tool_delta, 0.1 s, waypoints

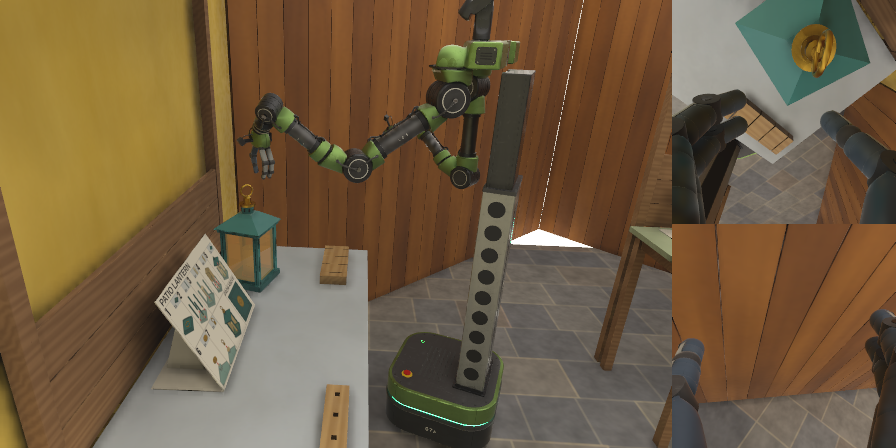R 233 477 2354, -37 37 85, 80 -33 49, 126, tips 0 -75 146, 12 74 147, -12 74 147. L -249 452 1592, 0 100 0, -59 0 81, 58, tips 0 38 145, 12 -37 147, -12 -37 147. Base. Camera 875, 1 37 93, 100 -2 0

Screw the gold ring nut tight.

R500500500500500500500i500500500m500500500 L466473488500499494501t500500500i500499500m500499500 B500500500
